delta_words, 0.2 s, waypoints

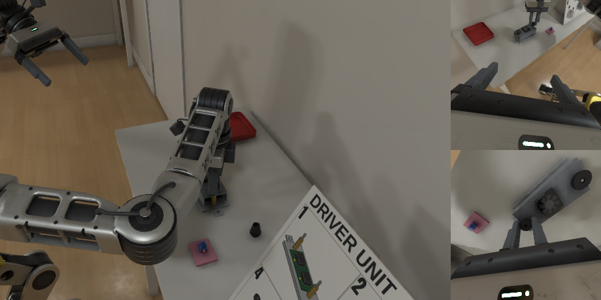R -12 584 660, 0 100 0, 12 0 99, 24. L -373 401 858, 70 63 -33, -46 5 -88, 110. Camera 1450, 1 59 81, 100 -2 0

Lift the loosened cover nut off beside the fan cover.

R left 2 up 14 near 1 cw 6 close 24 L right 0
